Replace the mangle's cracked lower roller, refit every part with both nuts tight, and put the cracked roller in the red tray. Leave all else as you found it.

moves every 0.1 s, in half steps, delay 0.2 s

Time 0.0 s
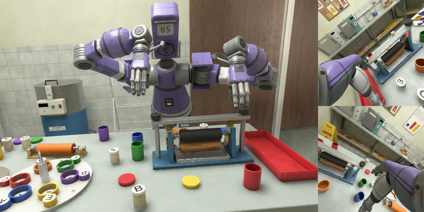C516 R483537443500600500488500401096t515488623i521606624m504606625r487607622e414506488 L567553440500600500512500599096t515512623i521394624m504394625r488393622e625543498

hold
R500496500 L500496500
R500486500e502500495 L500486500e497496497
R501474502e504494494 L501474502e497486497
R501466502e505484496 L500466500e494478496
R501458502e506476498 L500456500e492472492
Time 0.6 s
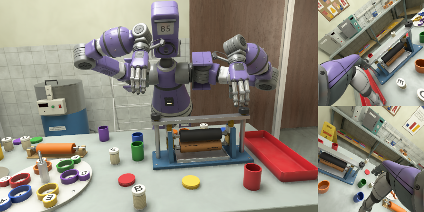C516 R483535443500600500488500401096t515488623i521606624m504606625r487607622e414506487 L567550440500600500512500599096t515512623i521394624m504394625r488393622e625543498

R500448500498500501500e506468499 L500448500e490468491
R500452500e504466500 L498452501500500500500e492468492
R500452500e503462503 L500452500e494464496
R500456500e502464504 L500456500e496464500
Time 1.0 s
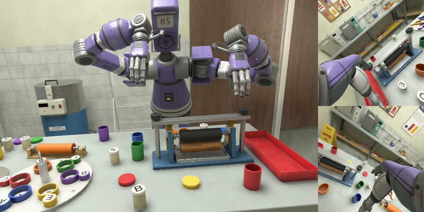C516 R483525444500600499488499401096t515488623i521606624m504606625r487607622e416501487 L567540440500600500512500599096t515512623i521394624m504394625r488393622e623537496

R500454500e503462503 L500454500e495462498
R500452500e503462503 L500454500e496460500
R500454500e502460504 L500454500e496460502
R500454500e502458506 L500452500498500501500e496460500
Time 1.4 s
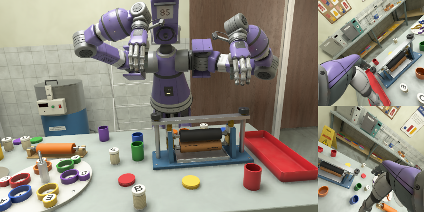C516 R483515444499600499488499401096t515488623i521606624m504606625r487607622e417493487 L567530440500600500511500599096t515512623i521394624m504394625r488393622e622529495

R500456500e502460506 L500456500e496462502
R500460500e502464504 L500460500e496462502
R500456500e502460506 L500456500e496458502
R500460500e502462506 L500460500e496460502
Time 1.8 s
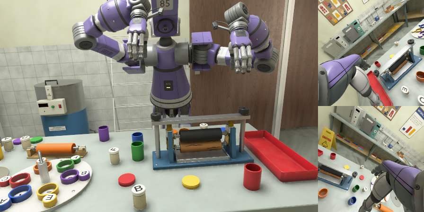C516 R483506444500600499488499401096t515488623i521606624m504606625r487607622e417484488 L567522440499600499511501599096t515512623i521394624m504394625r488393622e621521495

R500460500e502464506 L500460500e496462502
R500460500e502464506 L500462500e496462502
R500464500e501466506 L500466500e495466504
R500468500e499464509 L500468500e497464508
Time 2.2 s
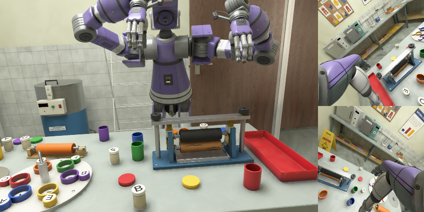C516 R483496444500600499488499401096t515488623i521606624m504606625r487607622e418476489 L567512440499600499511501599096t515512623i521394624m504394625r488393622e620512495

R501476497e499466509 L499474498502500499500e498464512
R499488498 L499488498e499478507
R498498496502500499500 Le499496503
L500504500
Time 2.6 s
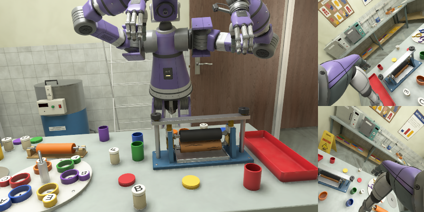C516 R483490444500600499488499401096t515488623i521606624m504606625r487607622e418469491 L567505440500600500511500599096t515512623i521394624m504394625r488393622e620504497

R500496500
hold
hold
hold
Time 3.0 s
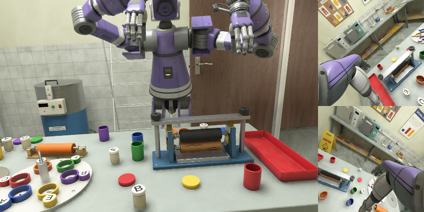C516 R482491443500600500488500401096t515488623i521606624m504606625r487607622e418468491 L567506440500600500511500599096t515512623i521394624m504394625r488393622e619504497

R503500501499500498500
R509504501499500494500
R516510502503500488500
R523516503506502482500e497508497
R532520504507502475500e496510500
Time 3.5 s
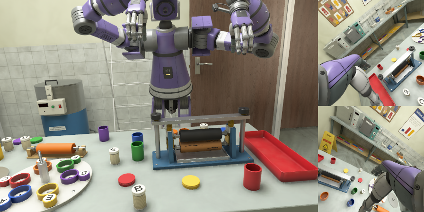C516 R483491443502600500488500401096t515488623i521606624m504606625r487607622e418469491 L567506440500600500511500599096t515512623i521394624m504394625r488393622e619504497

R540524507508504468500e492514501
R546526511512506462500e493522499
R553524517518506455500e490520502
R559524521522510449500e486524504
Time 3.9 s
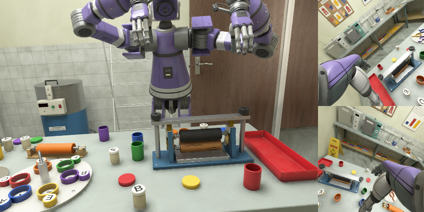C516 R491495445519598505487507401096t515488623i521606624m504606625r487607622e417471491 L567506440500600500511500599096t515512623i521394624m504394625r488393622e619504497

R562522523527514445500e487532501
R566520528533516440500e487536501
R567508530540518435500e486534504
R564498533549522431500e483534507
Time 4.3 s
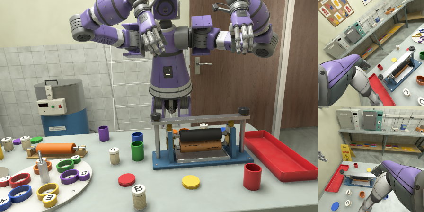C516 R504500449553583517486528405096t515488623i521606624m504606625r487607622e415477491 L567506440500600500511500599096t515512623i521394624m504394625r488393622e619504497

R559492531557526430500e481534510
R553480527564530427500e481540510
R541472519573532426500e481542512
R529470512583532423500e480546515
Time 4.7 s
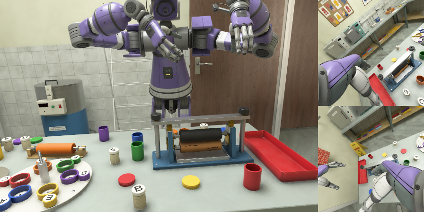C516 R518500456584547526493559419096t515488623i521606624m504606625r487607622e412484492 L567506440500600500511500599096t515512623i521394624m504394625r488393622e619504497

R515462500589534423500e482542519
R501468487593534423500e482544519
R486472471600534423500e483542520
R469484459605532420500e483544520
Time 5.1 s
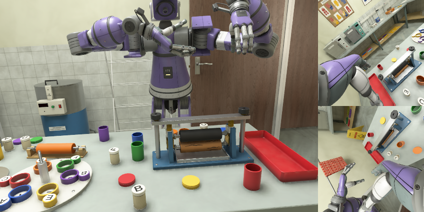C516 R527491459598482511521590462096t515488623i521606624m504606625r487607622e408493495 L567506440500600500511500599096t515512623i521394624m504394625r488393622e619504497

R452496449607532420500
R438518442610534416500e483544527
R428528439607534415500e486536528
R421530438603534410500e490530522
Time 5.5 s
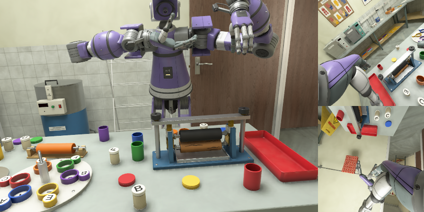C516 R520485448564442449574564521096t515488623i521606624m504606625r487607622e404502500 L567506440500600500511500599096t515512623i521394624m504394625r488393622e619504497

R414516432600536403500e494518511
R422486433586534407500e503504497
R435458441572528413500e511490485
R451446451560522422500e515482478
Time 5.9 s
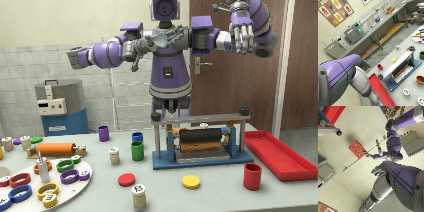C516 R501491432514477404597484518096t515488623i521606624m504606625r487607622e402508504 L567506440500600500511500599096t515512623i521394624m504394625r488393622e619504497

R463446464554518427500e518476475
R471454478552516432500
R478468490552516439500
R477490497555518442500
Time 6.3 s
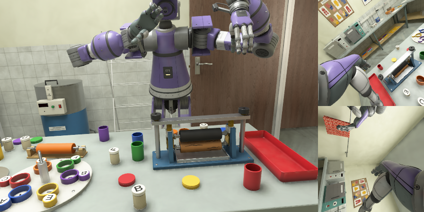C516 R489484421497524403570431481096t515488623i521606624m504606625r487607622e404505500 L567506440500600500511500599096t515512623i521394624m504394625r488393622e619504497

R469520504560522446500e506482489
R456554510564530451500e499484498
R445580519566536461500e495494504
R439594526564540471500e492500508
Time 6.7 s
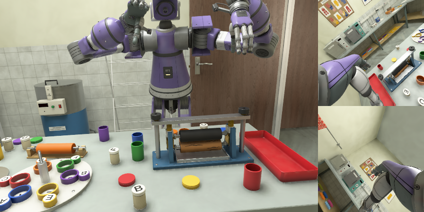C516 R483484421503561421532424443096t515488623i521606624m504606625r487607622e407500496 L567506440500600500511500599096t515512623i521394624m504394625r488393622e619504497

R438600533560542479500e491504508
R441588540553540486500e491504510
R447576544546538491500e494504507
R452562546541534493500e492502508
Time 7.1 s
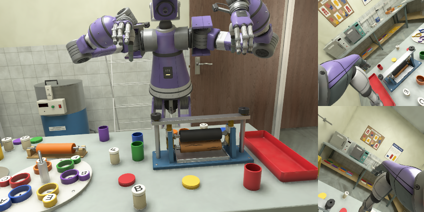C516 R471504428504590456495456410096t515488623i521606624m504606625r487607622e405500498 L567506440500600500511500599096t515512623i521394624m504394625r488393622e619504497

R456552545535530496500e491502510
R463540540530526500500
R471532534524522501500
R478526529520518500500
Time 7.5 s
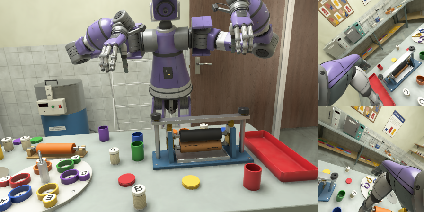C516 R460518438502599484469485406096t515488623i521606624m504606625r487607622e403501501 L567506440500600500511500599096t515512623i521394624m504394625r488393622e619504497

R483516520513512501500
R489508511507506501500
R496504506503504503500
hold
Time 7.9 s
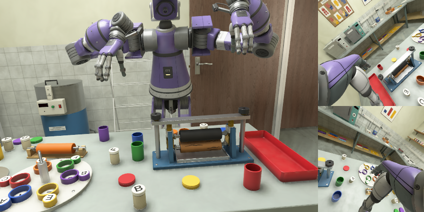C516 R455524445501600498457499410096t515488623i521606624m504606625r487607622e403502502 L567506440500600500511500599096t515512623i521394624m504394625r488393622e619504497

R502500499500500500500
hold
hold
B504503506
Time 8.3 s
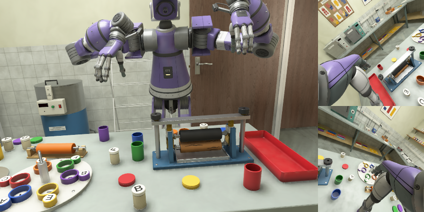C516 R455524446500600500455500411096t515488623i521606624m504606625r487607622e403502501 L567506440500600500511500599096t515512623i521394624m504394625r488393622e619504497

B512511520
B521520536
B528526546
B529527548
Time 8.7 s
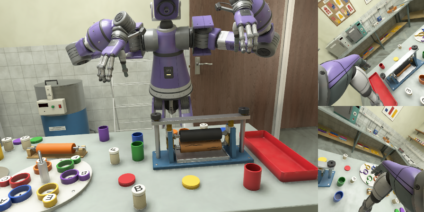C516 R460524441500600499458500409096t515488623i521606624m504606625r487607622e406502497 L573505440500600500508500600096t515512623i521394624m504394625r488393622e622504498

B525523541
B516515528
hold
hold
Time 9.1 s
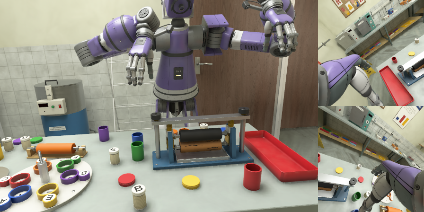C516 R488525422500600500471500404096t515488623i521606624m504606625r487607622e425502471 L600506435499600500495500600096t515512623i521394624m504394625r488393622e640504501

hold
hold
hold
hold
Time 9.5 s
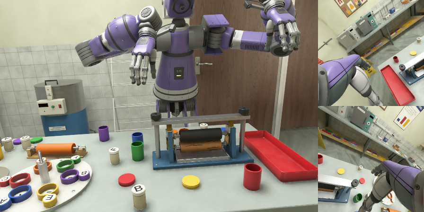C516 R488524423500600500471500404096t515488623i521606624m504606625r487607622e428502468 L600505437500600500494500600096t515512623i521394624m504394625r488393622e642504502

hold
hold
hold
hold
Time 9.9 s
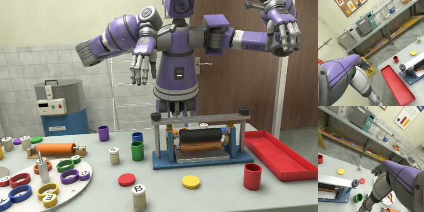C516 R488524422500600500471500404096t515488623i521606624m504606625r487607622e428502468 L601506436500600500494500600096t515512623i521394624m504394625r488393622e642504502

hold
Lr500504501
Li501500500m501500500r500524499
Li502500500m502500500r501558481
Li502500500r502560455
Lr503538450
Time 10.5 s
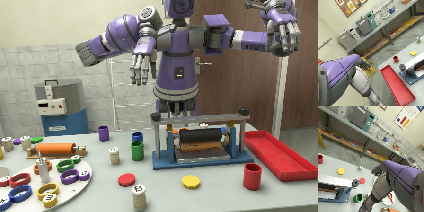C516 R489524422500600500471500404096t515488623i521606624m504606625r487607622e428502468 L601506436500600500494500600096t515512623i521394624m504394625r488401623e642504502

hold
Lr501501485
hold
Lr500499497
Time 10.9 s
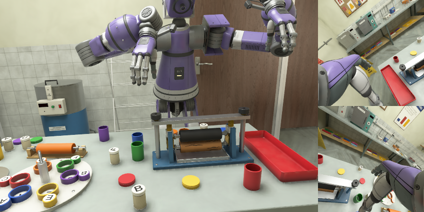C516 R489524422500600500471500404096t515488623i521606624m504606625r487607622e428502468 L601506436500600500494500600096t515512623i523394624m506394625r490460572e642504502

Rr500497501
Ri501500500m501500500r500476499
Ri502500500m502500500r501442481
Ri502500500r502440455
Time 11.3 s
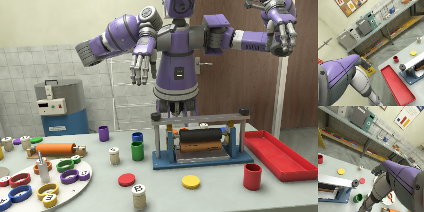C516 R489524422500600500471500404096t515488623i521606624m504606625r487606622e428502468 L601506436500600500494500600096t515512623i523394624m506394625r490460567e642504502

Rr503462450
Rr502489466
Rr501499488
Rr500500494
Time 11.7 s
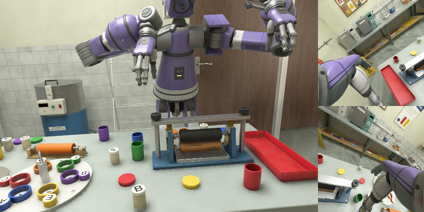C516 R489524422500600500471500404096t515488623i523606624m506606625r489541582e428502468 L601506436500600500494500600096t515512623i523394624m506394625r490459567e642504502

R501504497500502500500t500504501i501493501m500496500 L497504497500502500500t500496501i501507501m500504500
R503512492500512500500t500509501i501487501m500490500e508492492 L483516490500506500500t500491501i501513501m500509500e499498498
R507520486500520500500t500511501i500486501m500488500e514486487 L470528480500514500500t500489501i500514501m500512500e498498496
R506520484500528500500t500513500i500488500m500488500e519482483 L464534476500526500500t500487500i500512500m500512500
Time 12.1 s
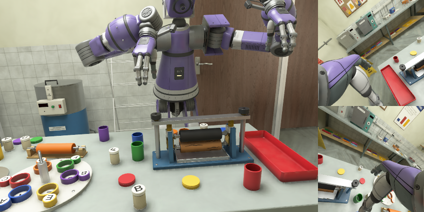C516 R489525422500600500471500404096t515489623i523604625m506606625r490540567e428502468 L600506436500600500494500600096t515511623i523396625m506395625r490459567e642504502

R505518487500532500500t500512500i500489500m500488500e524482481 L464536476500534500500t500488500i500511500m500512500
R504514490500534500500t500513500i500489500m500488500e526482480 L467534479500538500500t500487500i500511500m500512500
R505512491500534500500t500513500i500490500m500488500e526482480 L471526482498540501500t500487500i500510500m500512500
R503512492500534500500t500505500i500495500m501494500e525472483 L474524485500540500500t500495500i500505500m500510500
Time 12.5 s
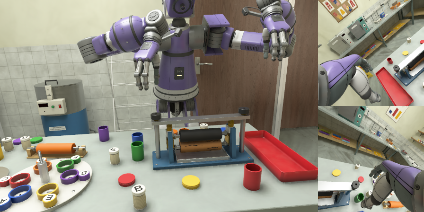C516 R490529419500600500453500412069t515504624i524586626m506590625r490540566e432499464 L593513431500600500511500599069t515496624i524414626m506410625r490459567e641505500

R503512492500534500500t500503500i500497500m501495500e523462483 L477522486500540500500t500497500i500503500m500505500
R503510492500534500500t500503500m500496500e526460485 L478522485500540500500t500497500m500503500
R504512494500534500500e527466486 L479524487500540500500
R504508494500534500500t500505499i500496499m500497499r500500499e529468486 L479518487498538501500t500496499i500504499m500503499r500500499
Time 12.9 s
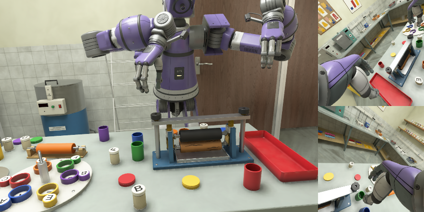C516 R491531417500600500432500426050t515514624i524578626m507580625r490540566e437493461 L588518428500600500540500592049t515486624i524422626m506422625r490459567e639509498

R501510493500534500500t499500500i500499500m500499500e529470487 L482522488501538502500t499500500i500501500m501500500
R501508493500534500500t499500500e529478487 L479520487500538500500t500499500
R503506492500534500500t500499500m500501500e530476489 L481516486500538500500i500498500
R502514495502534499500i500501500r500500501e532484488 L480524489500540500500
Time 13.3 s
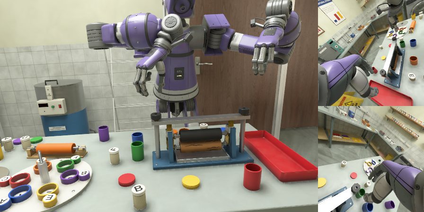C516 R491534416500600500416500446042t515518624i524575625m506576625r490540566e443486458 L583523425500600501565500576042t515482624i524425625m506424625r490459566e636512494

R504508494500534500500e529480492 L481518486498538501500
R504512494500534500500e531486491 L479524487500538500500
R503510492500534500500e528496490 L479524487500540500500
R503512492500532500500e527498491 L479524487500540500500
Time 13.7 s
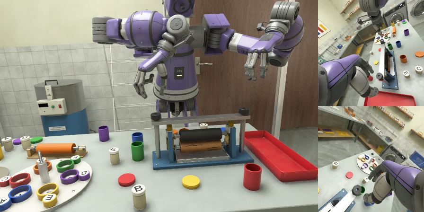C516 R492535415500600500406500466044t515517624i524576626m506576625r490540566e449482455 L580526423500600500582500557044t515482624i524424625m507423625r490459566e631514490

R502514495500534500500e529492492 L477526486500538500500
R503508492500534500500e529484496 L476524484499538498500
R503514492500534500500e531488496 L474532485499538498500
R505518491500534500500e531492496 L471542482500536500500
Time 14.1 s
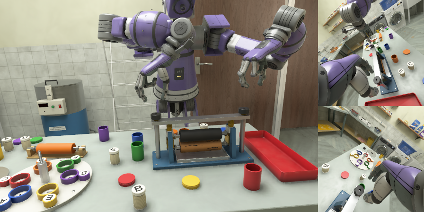C516 R492538413500600500400500494044t515517624i524576625m506577625r490540566e456480454 L574532419500600500596500528044t515482624i524423625m507423625r490459566e625516483

R505520491500532500500e532500493 L472546481500532500500
R504520490500526500500e528504495 L478538485500520500500
R501522493500516500500e520506496 L488530492500510500500t500501500
R501512497500508500500 L495516498
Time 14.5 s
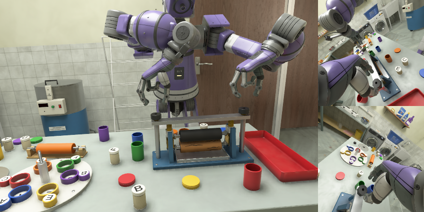C516 R493542411500600500402500519044t515517624i524576625m506577625r490540566e463479452 L569541416500600500600500502044t515482624i524423625m507423625r490459566e617517476

R500504500500502500500
hold
hold
hold
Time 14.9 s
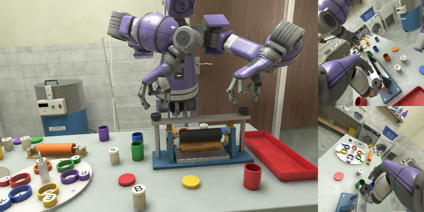C516 R493544410500600500404500527044t515517624i524576625m506577625r490540566e465480452 L567545415500600500600500497044t515483624i524423625m507423625r490459566e615518475

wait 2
R500504500 L500504500500514500500
R500508500e503494501 L499508498498528501500
R500512500e506494499 L499508498498534501500
R502514499e510496498 L500508500500536500500
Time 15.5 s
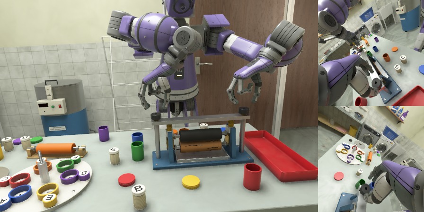C516 R494545410500600500404500527044t515517624i524576625m506577625r490540566e465480452 L567545415500600500600500493044t515483624i524423625m507423625r490459566e614518475

R499514498e506498499 L500504500499536498500
R499514498e507492501 L498504501500538500500
R498512501e506494499 L498504501500536500500e475476478
R501512502e506496499 L500506500502536499500
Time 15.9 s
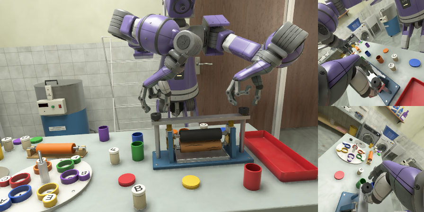C516 R494548410500600500404500527044t515517624i524576625m506577625r490540566e467479452 L567546415500600500595500468044t515483624i524423625m507423625r490459566e609516470

R500510500 L499504498499536498500e481470480
R500508500 L500504500499536498500
R500506500 L500502500500534500500e480468483
R500506500 L500504500500534500500
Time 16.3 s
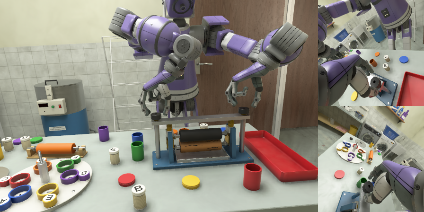C516 R493550410500600500404500527044t515517624i524576625m506577625r490540566e468478452 L567548415500600500583500444044t515483624i524423625m507423625r490459566e604511466

R500506500 L500504500500536500500e474470485
R500506500 L500506500500536500500
R500506500 L500504500500536500500e470476485
R500506500 L500508500500534500500
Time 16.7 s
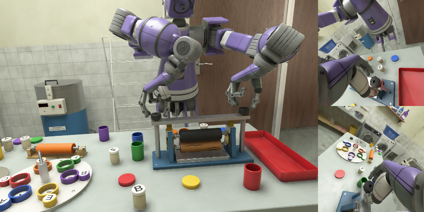C516 R494551410500600500404500527044t515517624i524576625m506577625r490540566e468479452 L567548415499600500565500424045t515483624i524423625m507423625r490459566e599505462

L500512500499528498500e478484490
R500502500 L500518500499520498500e484490494
R500502500 L500516500
R500504500 L500514500
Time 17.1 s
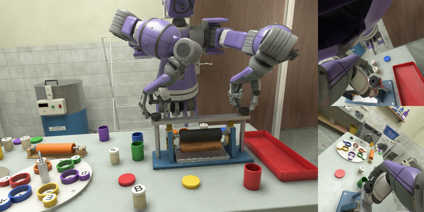C516 R494552410500600500404500527044t515517624i524576625m506577625r490540566e468479451 L567550415500600500544500410045t515483624i524423625m507423625r490459566e593501460

L500510500500500500500
hold
hold
Rt500502501i500497500m500498501 Lt500497500i500502500m500503500
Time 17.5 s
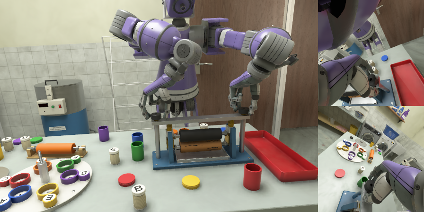C516 R494553410500600500404500527044t515517624i524576625m506577625r490540566e468480451 L567553415500600500541500409045t515483624i524423625m507423625r490459566e592501460

Rt500508501i500491500m500492501 Lt500492500i500508500m500508500
Rt500512500i500488500m500488500 L500500500500498500500t500488500i500511500m500512500
R498500501500498500500t500503500i500498500m500497500 Lt500492500i500508500m500507500
Rt501512497i499494498m500495497r500500498 L497500499500498500500t501490498i499504499m499505498r500500499
R500500500500498500500t503527490i498487495m499488494r500500497 L499500498500498500500t503473490i498511496m499512494r500500497
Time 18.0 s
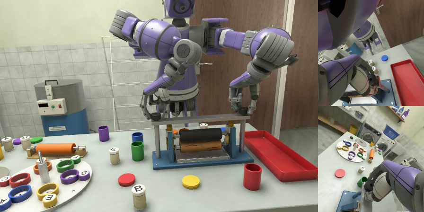C516 R493553410500600500404500527031t515524625i524569626m506570626r490540566e468480451 L567553415500600500541500409031t515476624i524430625m507431625r490459566e592501460

Rt505542480i497479492m499480491 Lt505459481i497519493m499519491
R500498500500496500500t505541479i497479492m499480491r500500497 L498500501500496500500t505458479i497521492m499520490r500500497
R498498501500488500500t505541479i497478492m500479491r500500497 L499498503500488500500t505458479i497524491m499522490r500500497
R498498501500478500500t505541480 L499498503500478500500i498524492
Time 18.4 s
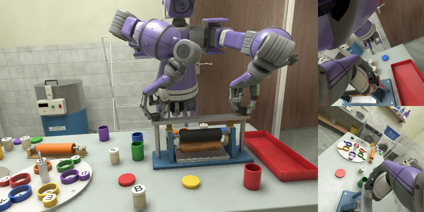C516 R493553410500600500403500525024t515528624i524567624m506568624r490540564e468480451 L567553414500600500543500409025t515472624i523432625m506433624r490459563e592502460

R498498501500468500500t504540480r500500497 L499498503500470500500t505460480i498523492m500519492r500500497
R498498501500458500500t504538482i498479493m498480492 L498500501501460502500t505462482i497521493m500517493
R497498499500444500500t503537483i498481493m498481492r500501497 L498500501501446502500t506465485i496517494m500515494r500499497
R497498499500430500500t503535485i498482494m498483493e462474512 L498500501500432500500t506469487i497515495m499514494
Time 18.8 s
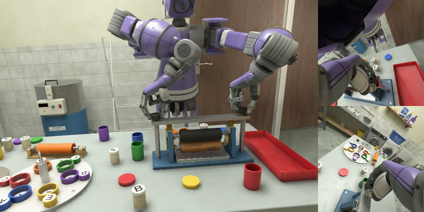C516 R493553410500600500401500510024t516528624i523567624m507567624r490540561e466478452 L567553415500600500555500417023t513472624i525433625m506435624r490459560e596503461

R497498499499412498500t502532486i497484495r500501498 L498500501500416500500t506473490i497513496m499512496r500499498e585516546
R497498499499402498500t502531487i497486496m500485494r500501498 L498500501500406500500t506479493i498511497m500509497
R497498499500394500500t501530488e429476528 L498500501499400503500t505482495i498509498m500507498r499499499
R497498499500394500500t501529489i498487496m501486495r500501499e413494535 L498500501499398503500t504479493i498510497m500508497
